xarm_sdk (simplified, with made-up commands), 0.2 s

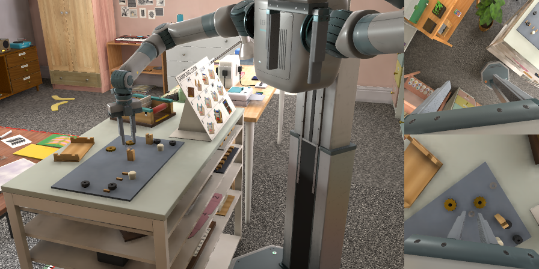R 515 -438 42, 0 0 -100, -100 -2 0, 35. L 384 419 495, 0 0 -100, 0 -100 0, 128. Base. Camera 923 1087 698, -41 -83 -38, -89 45 -2
right.set_servo_cartesian([515.1, -438.4, 41.7, 179.7, 0.0, -88.8])
right.set_gripper_position(229)
left.set_servo_cartesian([384.3, 419.2, 495.3, 179.8, -0.2, 0.0])
left.set_gripper_position(850)
base.move(0.0, 0.0, 0.0)

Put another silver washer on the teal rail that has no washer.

right.set_servo_cartesian([514.6, -437.0, 29.8, 179.7, 0.0, -88.8])
left.set_servo_cartesian([384.4, 419.2, 495.2, 179.7, -0.2, 0.0])
base.move(0.0, 0.2, 0.0)
